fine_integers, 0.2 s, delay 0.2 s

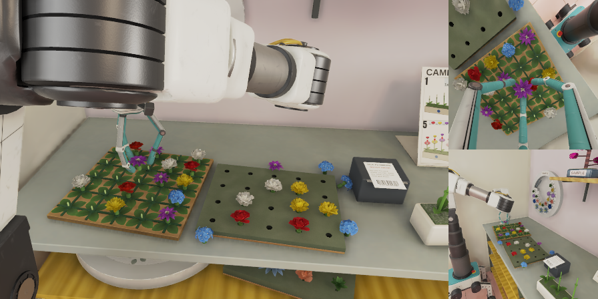R 458 -59 125, 0 0 -100, -33 95 0, 41, tips 0 -27 199, 24 14 199, -24 13 199. Base. Camera -250 -329 604, 85 7 -52, 9 -100 1
45845,-5870,12466,5207,-30976,55,4141,0,-2688,19938,2361,1385,19930,-2358,1329,19941,0,0,0

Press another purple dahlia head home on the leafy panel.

45946,2933,12465,5224,-30998,9,4097,0,-2680,19940,2325,1375,19922,-2327,1356,19959,4,-6,-1
